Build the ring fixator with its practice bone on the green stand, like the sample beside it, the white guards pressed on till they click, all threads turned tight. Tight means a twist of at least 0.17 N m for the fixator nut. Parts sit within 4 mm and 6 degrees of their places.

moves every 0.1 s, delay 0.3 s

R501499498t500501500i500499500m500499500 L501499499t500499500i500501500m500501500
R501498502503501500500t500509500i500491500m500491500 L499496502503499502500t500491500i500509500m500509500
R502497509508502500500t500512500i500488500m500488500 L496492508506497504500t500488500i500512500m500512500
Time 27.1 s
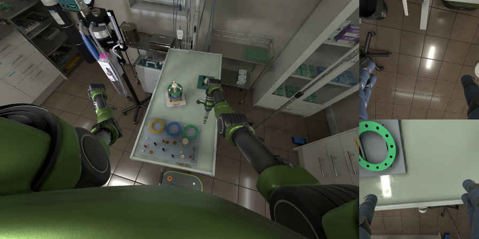C562 R548707369500600500520500598126t500425646i512574647m488574647e553622304 L373707362500600500480500402126t500575645i512426647m488426647e419635304 E511562

R504495517514503501500t500511500i500489500m500489500 L492487515511494507500t500489500i500511500m500511500
R506494522519503501500t500510499i500490499m500490499 L490483520514492509500t500489500i500511500m500511500
R508492523522504501500t500511500i500489500m500489500 L489481521516490510500t500489500i500511500m500511500
R509490521523504500500t500511500i500489500m500489500 L490480521516489510500t500489500i500511500m500511500
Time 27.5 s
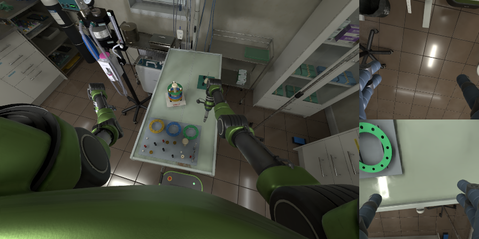C562 R549706371500600505521495598112t500435646i512564647m488564647e554623303 L372705364497600504482503402113t500566646i512436647m488436647e419636303 E511562

R511489516523504500500t500512500i500488500m500488500 L491479520517487509500t500489500i500511500m500511500
R513488511523504500500t500511500i500489500m500489500 L492479518516486508500t500489500i500511500m500511500
R515487504523504500500t500511500i500489500m500489500 L493479516516485507500t500489500i500511500m500511500
R517485498523504499500t500511500i500488500m500488500 L494479514515484507500t500489500i500511500m500511500
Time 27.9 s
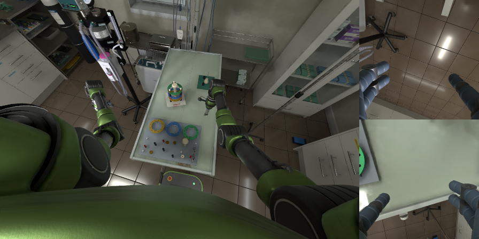C562 R551704380501595530526471592087t500447646i512552647m488552647e555631295 L368699372484596522492521402088t500553646i512448647m488448647e420637302 E511562

R518483490523503498500t500503500i500499500m500499500 L495479512515484506500t500489500i500512500m500512500
R520481483523503498500t500512498i500491499m500491499 L496480510515483505500t500488500i500512500m500512500
R522479474523503497500t500504500i500496500m500496500 L497480508515483503500t500488500i500512500m500512500
R523476466523503496500t500505500i500495500m500495500 L498480507514482502500t500487500i500513500m500513500
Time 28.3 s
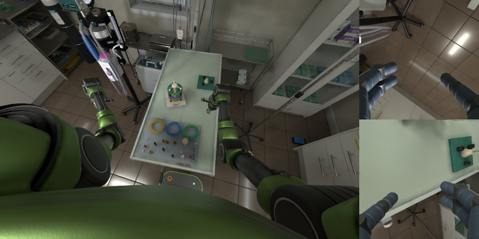C562 R557698382504582558529444577060t500460646i512538647m488538647e557644276 L365691379469588536510541409060t500539646i512462647m488462647e422639299 E511562

R523473458522503495500t500511498i500491499m500491499 L498480505514482502500t500487500i500513500m500513500
R523469451521502494500t500526492i500481495m500481495 L499481503513482501500t500493498i500505499m500505499
R522467447520502493500t500499500i500499500m500499500 L500482502513482500500t500480492i500516495m500516495
R520466444518502493500i500505501m500505501 L501482501513482499500t500493497i500506498m500506498
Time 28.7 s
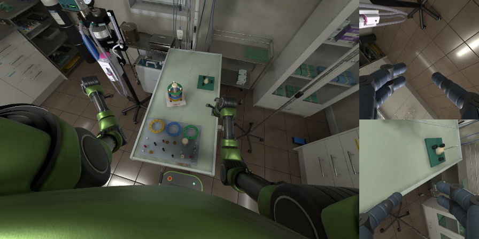C562 R564689372510563577529424558049t500467645i512533647m488533647e557652253 L363684383457580543527556422031t500524646i512476647m488476647e423641297 E511562

R518465443516502492500 L502483500512481498500t500482493i500515495m500515495
R515464444515502492500 L503485498512481498500t500506504i500497502m500497502
R513463444513501491500 L504486497511481497500t500509504i500495502m500495502
R512461445512501491500 L505486496511481496500t500512505i500492503m500492503
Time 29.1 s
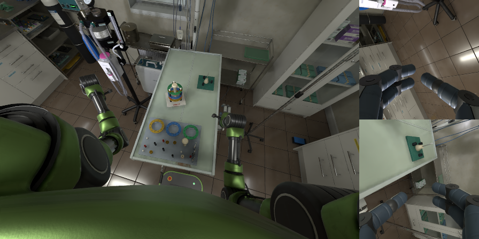C562 R571679356515545588524412541042t500470645i512529646m488529646e555654233 L363679384449574544541566437008t500511641i512487644m488487644e424642296 E511562

R510460447511501491500i500501500m500501500 L505486496511481495500
R508460449510501491500 L506487494510480494500i500498501m500498501
R506464456508501492500 L508489493510480494500
R504470466506501493500 L509489493509481493500
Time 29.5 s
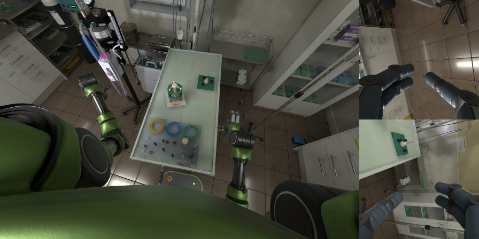C562 R575665337520529593514405527048t500466645i512532646m488532646e550651210 L364674383442570541556571458018t500518645i512483646m488483646e426643294 E511562

R503480479504501496500 L510491492509481493500
R502490489 L511490492509481492500
L513492491508481491500
L514492491507481490500
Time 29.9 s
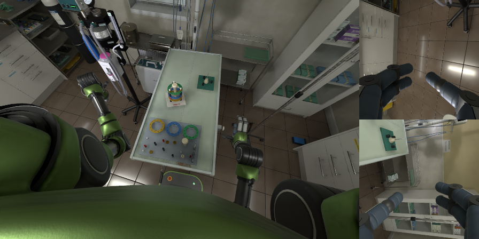C562 R577652322524518595505402518049t500466645i512533646m488533646e544643191 L367670381438571534571569484020t500519645i512482647m488482647e427645293 E511562

L515493490507481490500
L516493489506481489500
L517494489506481489500
L518494489505482488500
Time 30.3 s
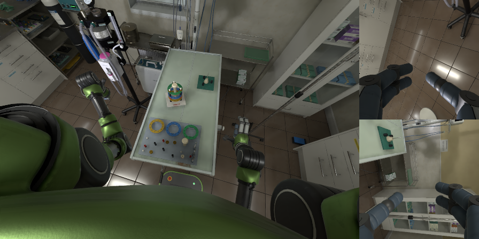C562 R577651321524518595505402517049t500466645i512533646m488533646e543643189 L371667378440575526579561508020t500519645i512482647m488482647e428646290 E511562

L520495489505482487500
L521495489504482487500
L523495489504482486500
L524494489503483486500
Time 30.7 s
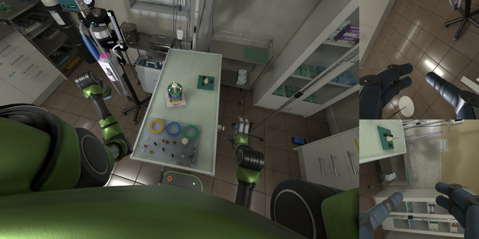C562 R577651321524518595505402517049t500466645i512533646m488533646e544643189 L377666374446582518583547530020t500519645i512482647m488482647e429647289 E511562

L525494488503483485500
L526494488502483485500
L527494488502484484500
L529493489501484484500
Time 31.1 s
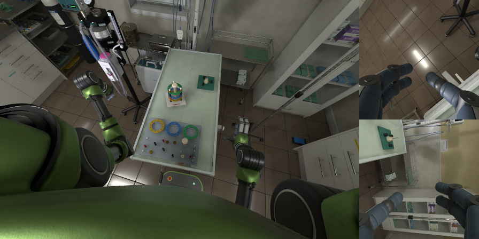C562 R577651321524518595505402517049t500466645i512533646m488533646e544643189 L385665371456589512581534548020t500519645i512482647m488482647e430647287 E511562

L529492488500484484500
L530492488499485483500
L530491488499486483500
L531491489499486483500
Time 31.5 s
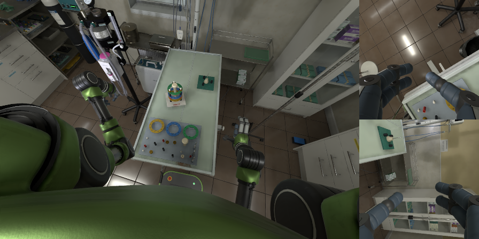C562 R577651321524518595505402517049t500466645i512533646m488533646e544643189 L396662367474596506574516566020t500519645i512482647m488482647e431648285 E511562

L527491490499488486500
L522493491499490488500
L514495494499494492500
L507497496
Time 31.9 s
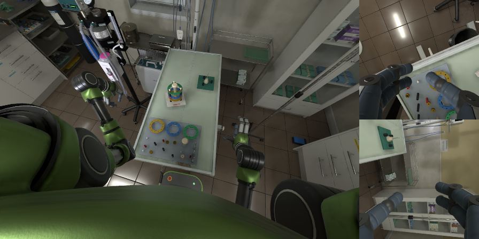C562 R577651321524518595505402517049t500466645i512533646m488533646e544643189 L405660363491600502565504576020t500519645i512482647m488482647e432649284 E511562

hold
hold
hold
hold
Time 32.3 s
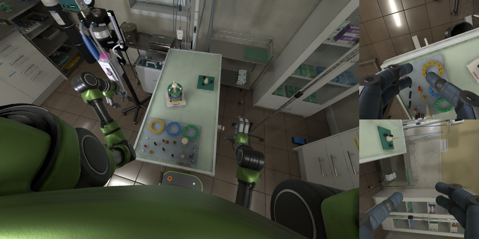C562 R577651321524518595505402517049t500466645i512533646m488533646e543643189 L410659362500600500559500581020t500519645i512482647m488482647e433649282 E511562

hold
R501500497 L501499498
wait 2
L500499498
R501499499
hold
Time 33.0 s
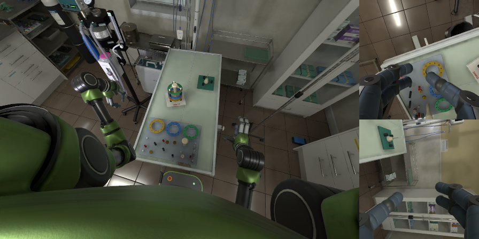C562 R577651321524518595505402517049t500466645i512533646m488533646e543643189 L410659361500600500559500581020t500519645i512482647m488482647e433649282 E511562

hold
B500496500
B500490500
B500482500
B500476500
B500469500
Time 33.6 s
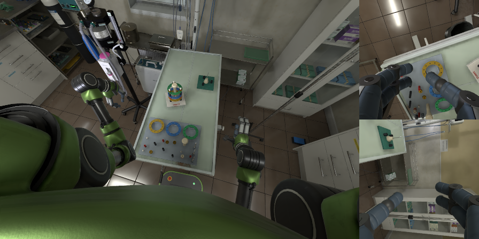C562 R578651321524518595504402517049t500466645i512533646m488533646e545643189 L411659361501600500559500581020t500519645i512482647m488482647e434649282 E511562

L504498498 B500463500
B500456500
B500451500
B500446500
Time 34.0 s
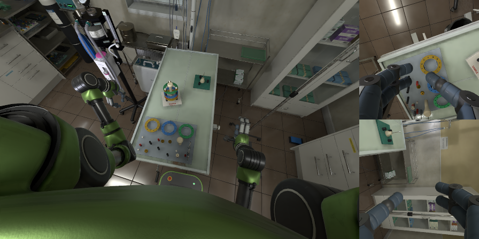C562 R578651321524518595505402517049t500466645i512533646m488533646e542643190 L411659361500600500559500581020t500519645i512482647m488482647e432649283 E511562

B500442501
B500438501
B500434500
B500431500
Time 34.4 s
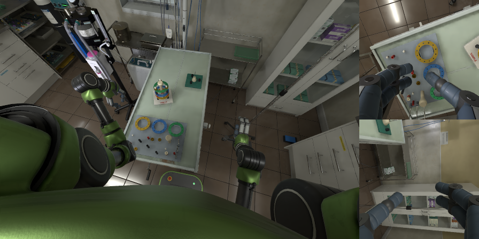C562 R578651321524518595505402517049t500466645i512533646m488533646e541643190 L411659361500600500559500581020t500519645i512482647m488482647e431649283 E511562

B500429500
B500427500
B499426500
B499426500
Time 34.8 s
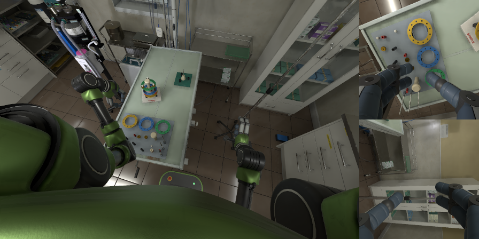C562 R577651321524518595505402517049t500466645i512533646m488533646e543643189 L410659361500600500559500581020t500519645i512482647m488482647e433649282 E511562

B500427500
B500427500
B500429501
B500431501
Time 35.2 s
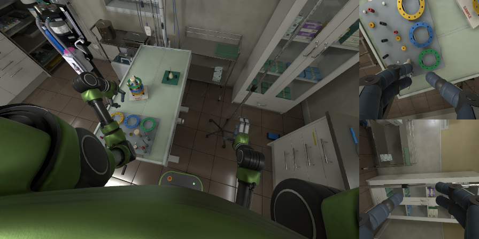C562 R577651321524518595505402517049t500466645i512533646m488533646e543643190 L410658361500600500559500581020t500519645i512482647m488482647e432649283 E511562

B500435500
B500438500
B500442500
B500447500
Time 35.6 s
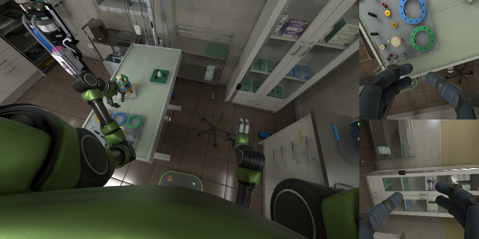C562 R577651321524518595505402517049t500466645i512533646m488533646e542643189 L410658361500600500559500581020t500519645i512482647m488482647e432649282 E511562

B500452500
B500458500
B500464500
B500470500
